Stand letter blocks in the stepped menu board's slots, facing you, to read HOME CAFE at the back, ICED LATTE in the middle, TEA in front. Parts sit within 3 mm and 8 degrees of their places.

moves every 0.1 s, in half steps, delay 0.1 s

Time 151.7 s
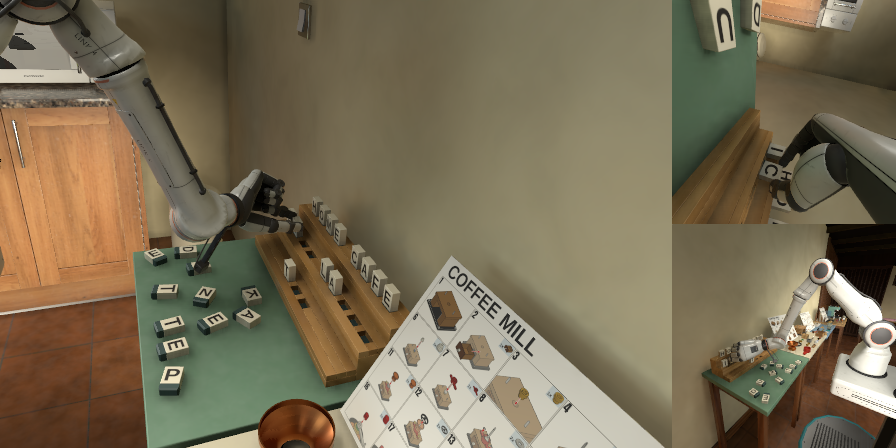C527 R488628503583540540461490591012t522542677i521590679m510562594r486559584l469558576e408510424

Rt501504499i501495499
R500500498t500502500i500498500
Rt500499500i500501500
R500500496i500501500
R498498494t500498500i500502500
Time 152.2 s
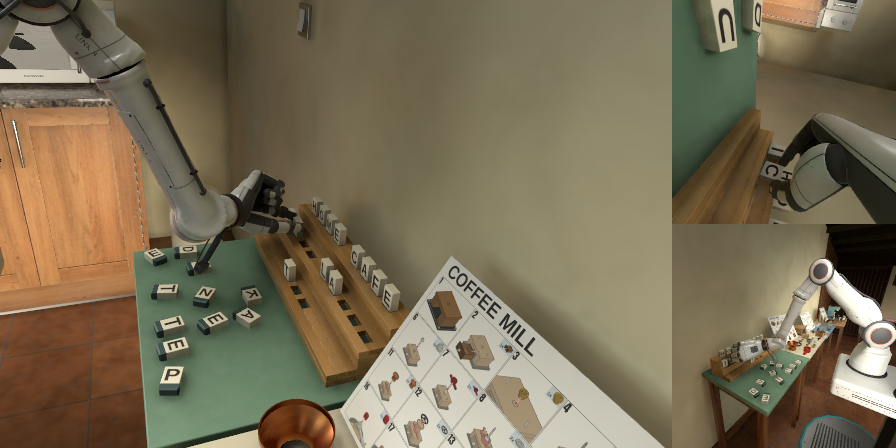C527 R488628503583540540461490591014t521542677i521591679m510562594r486559584l469558576e408510424

R494496490t500497500
R484492487t500495500i499505500m500500501r500500501l500500501
R474488487500498500500t500496500i499504499m500500503r500498504l501498503
R464486487492494500500t500498499i500503499r500497505l501498504
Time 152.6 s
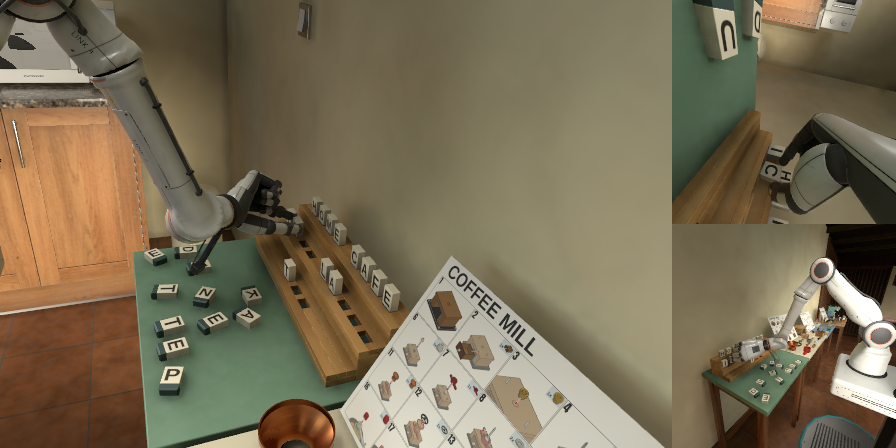C527 R486627502582540540461489591019t521537677i521594679m510562595r486559585l469558577e408509424

R458486486484486501500m499500503r500497505l501498504
R452488490474478505500t500501500m499500503r500499504l501499503
R450492490466472507500m499500503r500500503l500500503
R446494492462470507500i500499500m500500503r500500502
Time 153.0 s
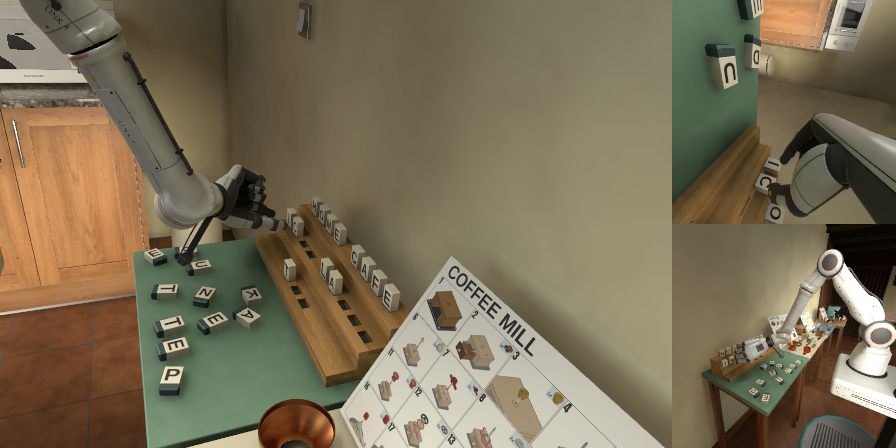C527 R476625500577547544449502586021t521537677i522596678m509562599r486556591l470555581e402502420

R448496492462470507500m500500503r500501502l500500502
R448496494464470507500m500500503r500501502l501500502
R448496496464470509500m500500503
R444498498462472509500m500500503
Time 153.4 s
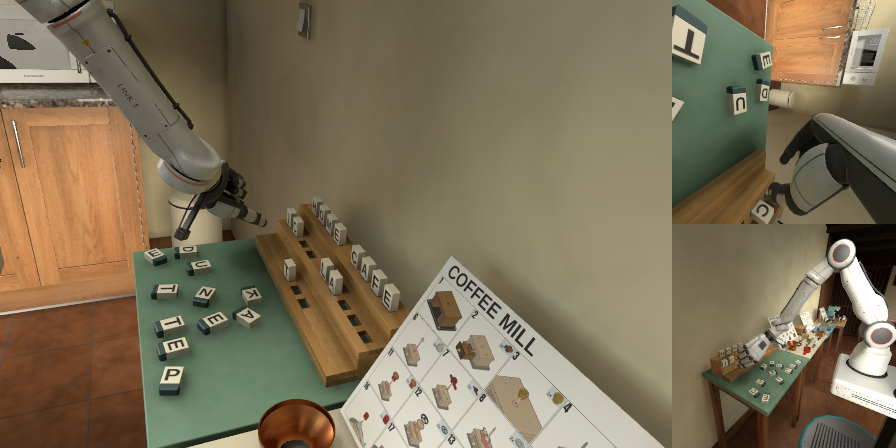C527 R464626499564562545431521569020t521537677i522596678m509562602r486557593l470555584e393495417

R442500496462472507500m500500503
R438502498462470507500
R434504499460470506500
R426504501458468506500
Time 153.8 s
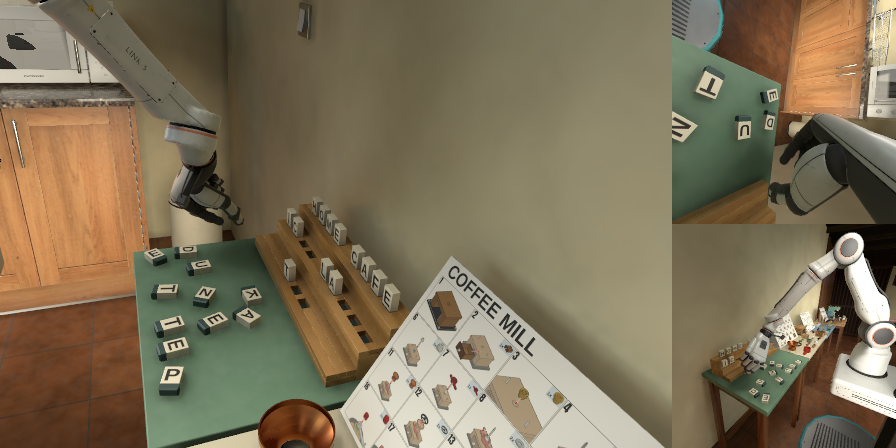C527 R450627498552576539417534544020t521537677i522596678m509561605r486557594l470555585e387492418

R412508501450460508500
R408512501444456510500
R408514503440454508500
R414516503440456508500
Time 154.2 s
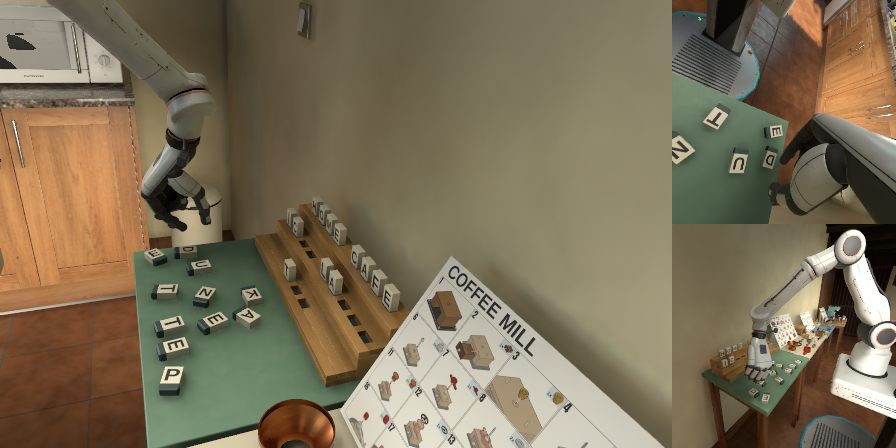C527 R431630498538590521408538502020t521537677i522596678m509561605r486557594l470555585e383494427

R420516505440456508500
R428518505442454508500
R438520506442454508500
R450520504444456508500
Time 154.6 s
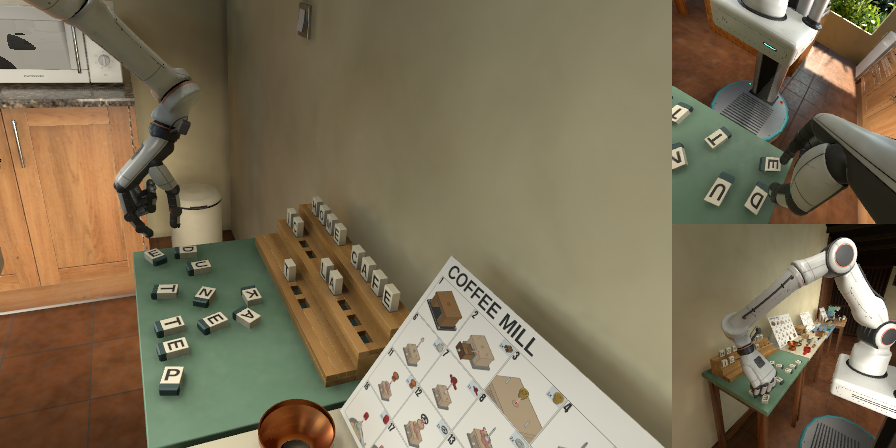C527 R414634498530595493413524457020t521537677i522596678m509561605r486557594l470555585e381505445

R468518505452462506500
R482514503462472505500
R490510502472480503500
R494508500482486501500
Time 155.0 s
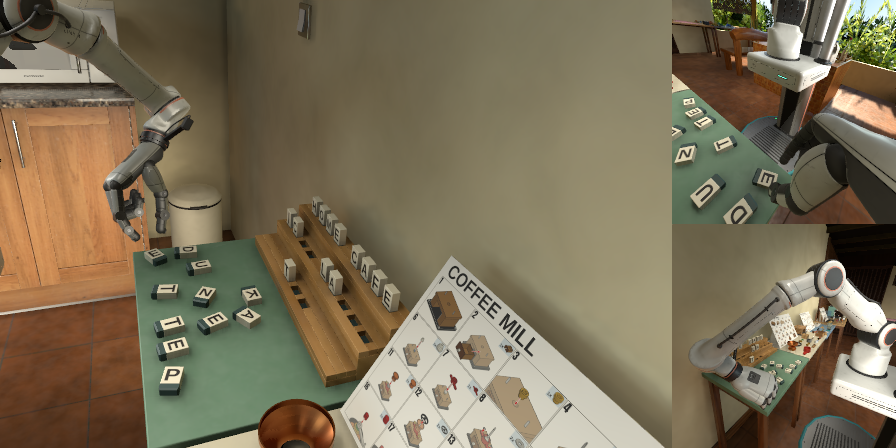C527 R408637498530590470427501431020t521537677i522596678m509561605r486557594l470555585e378522462

hold
hold
hold
hold
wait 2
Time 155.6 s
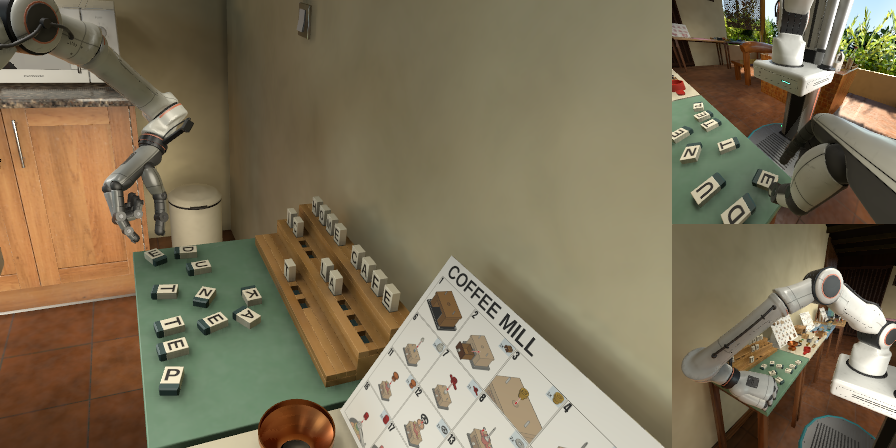C527 R408638498531589466430497428020t521537677i522596678m509561605r486557594l470555585e377528466

hold
R500500496
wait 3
R502514494498500500500
R506530492
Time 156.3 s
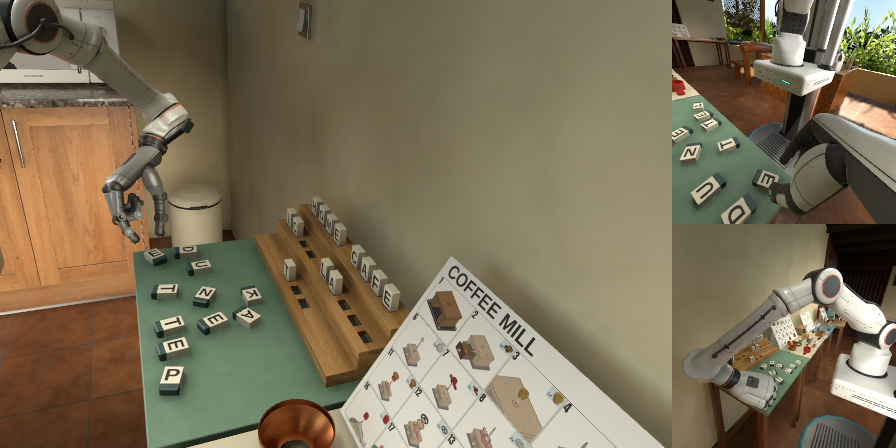C527 R408638497531589466430497428020t521537677i522596678m509561605r486557594l470555585e377528466

R506538492
R502532496
R500524498
R498516498
